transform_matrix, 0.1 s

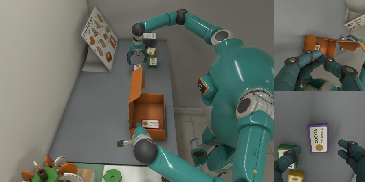R 492 -371 81, 2 -11 -99, 99 14 0, 76, tips 0 -46 146, 12 47 147, -12 47 147. L 460 266 184, 12 -76 -64, 10 -63 77, 0, tips 0 6 145, 12 -3 146, -12 -3 146. Base. Camera 442 827 920, 3 -74 -67, -100 -5 0
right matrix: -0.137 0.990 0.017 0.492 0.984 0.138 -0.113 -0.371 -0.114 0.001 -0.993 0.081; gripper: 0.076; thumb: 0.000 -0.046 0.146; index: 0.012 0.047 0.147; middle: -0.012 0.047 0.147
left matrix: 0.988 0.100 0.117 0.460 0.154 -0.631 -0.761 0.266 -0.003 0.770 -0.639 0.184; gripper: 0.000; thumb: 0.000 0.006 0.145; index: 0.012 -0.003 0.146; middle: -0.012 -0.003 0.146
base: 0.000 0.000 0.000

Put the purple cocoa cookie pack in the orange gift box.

right matrix: -0.138 0.990 0.021 0.494 0.984 0.139 -0.112 -0.375 -0.114 0.005 -0.993 0.045; gripper: 0.071; thumb: 0.000 -0.044 0.146; index: 0.012 0.043 0.147; middle: -0.012 0.043 0.147
left matrix: 0.988 0.100 0.117 0.461 0.154 -0.631 -0.761 0.266 -0.003 0.769 -0.639 0.185; thumb: 0.000 0.005 0.144; index: 0.012 -0.001 0.146; middle: -0.012 -0.001 0.146
